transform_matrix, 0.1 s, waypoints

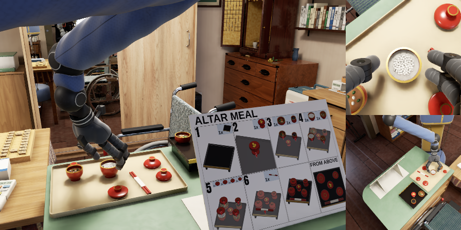R 758 -51 68, 48 4 -87, 8 -100 0, 70, tips 0 -47 177, 15 45 178, -15 46 178. Base. Camera 117 -639 502, 83 46 -33, 48 -87 0
matrix: 0.872 0.083 0.483 0.758 0.073 -0.997 0.039 -0.051 0.484 0.001 -0.875 0.068; gripper: 0.070; thumb: 0.000 -0.047 0.177; index: 0.015 0.045 0.178; middle: -0.015 0.046 0.178
base: 0.000 0.000 0.000

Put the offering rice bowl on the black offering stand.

matrix: 0.869 0.078 0.489 0.758 0.067 -0.997 0.040 -0.050 0.490 -0.002 -0.871 0.047; gripper: 0.071; index: 0.015 0.046 0.178
